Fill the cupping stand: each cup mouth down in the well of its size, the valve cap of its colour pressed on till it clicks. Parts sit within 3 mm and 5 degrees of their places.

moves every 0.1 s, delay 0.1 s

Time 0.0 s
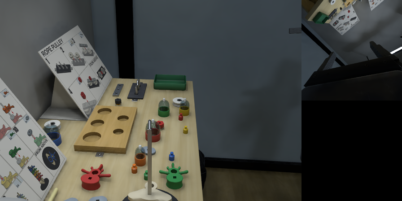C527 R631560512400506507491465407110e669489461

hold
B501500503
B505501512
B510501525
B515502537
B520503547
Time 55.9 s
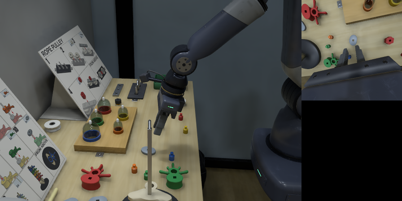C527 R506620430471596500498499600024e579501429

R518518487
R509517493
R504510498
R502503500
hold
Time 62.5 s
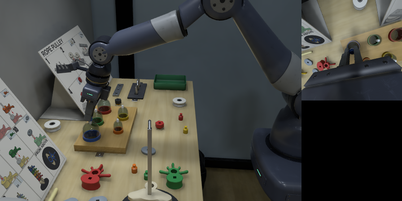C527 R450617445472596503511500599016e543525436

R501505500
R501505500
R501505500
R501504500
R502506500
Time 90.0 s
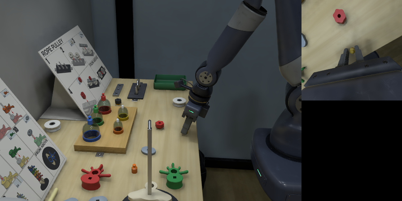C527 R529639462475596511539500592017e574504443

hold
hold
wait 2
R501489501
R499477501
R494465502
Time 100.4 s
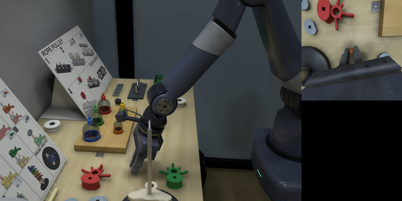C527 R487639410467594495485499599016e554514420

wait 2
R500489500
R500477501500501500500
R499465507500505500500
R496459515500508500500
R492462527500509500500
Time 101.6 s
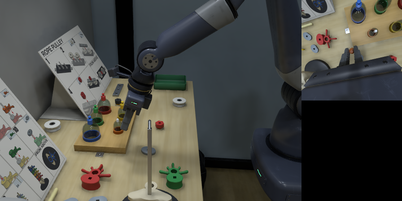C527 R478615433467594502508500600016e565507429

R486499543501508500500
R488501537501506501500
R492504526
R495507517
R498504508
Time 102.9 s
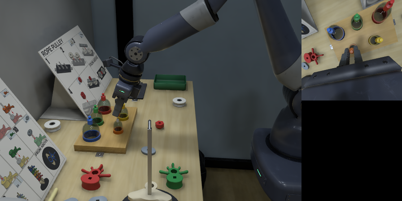C527 R471617453467594506518500598016e558512438

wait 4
R501500500
R501502500
R501504500
R501505500
R501505500
R501505500
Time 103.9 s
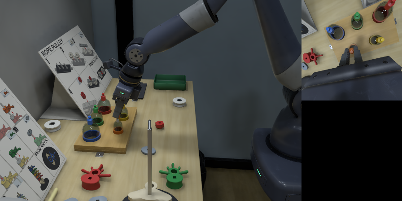C527 R471619453466594506518500598016e557513438

R501505500
R501505501
R501505501
R501505500
R501505500
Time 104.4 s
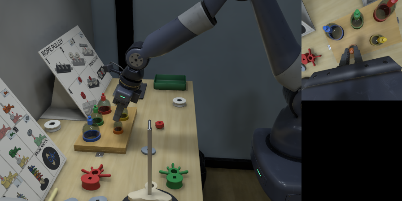C527 R471622453467594506518500598016e555514438

R501505500
R501506500
R501506500
R500500500500500500500
hold
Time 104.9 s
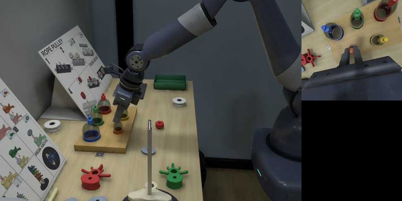C527 R471623453466594507518500598016e555514438

hold
R501500500
R501500500500500500500
hold
R501500500500500499515
R501500500500500499514
hold
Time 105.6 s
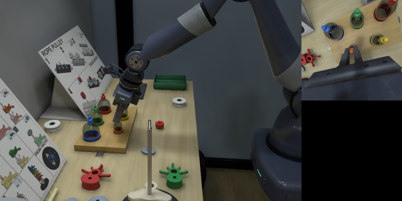C527 R471623453467594507518499598020e555514438

hold
hold
hold
R502489500
R503477500
R506466499
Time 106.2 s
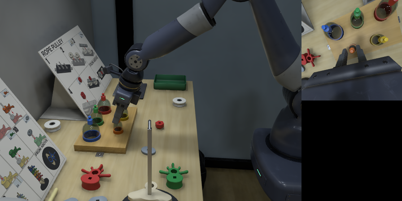C527 R471622453467594507518499598030e556514438

R510460498
R518457497
R525460495
R531468494
R533476493
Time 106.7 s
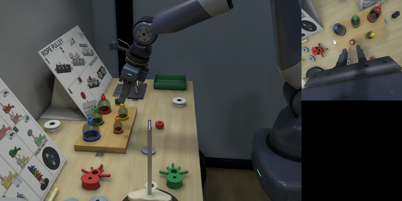C527 R480600451467594507518500598030e575503434

R528484495
R519490497
R510495498
hold
hold
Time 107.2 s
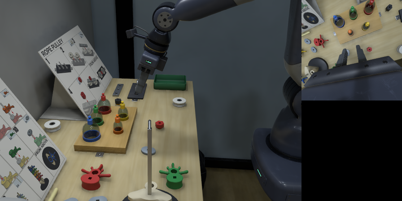C527 R491593449467594507518500598030e584500432

R500500501
hold
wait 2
R500500501
hold
hold
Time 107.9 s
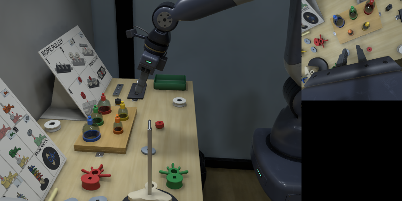C527 R490593449467594507518500598030e584500432

hold
hold
hold
hold
hold
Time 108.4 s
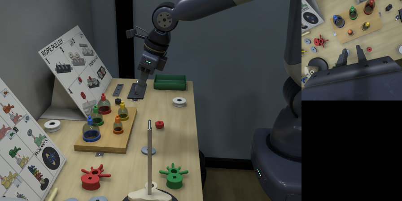C527 R490593449467594507518500598030e584500432

hold
hold
hold
hold
hold
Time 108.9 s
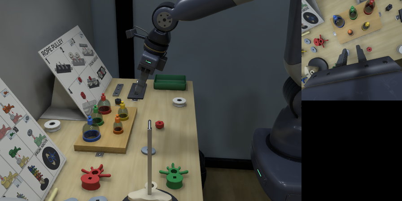C527 R490593449467594507518500598030e584500432

done
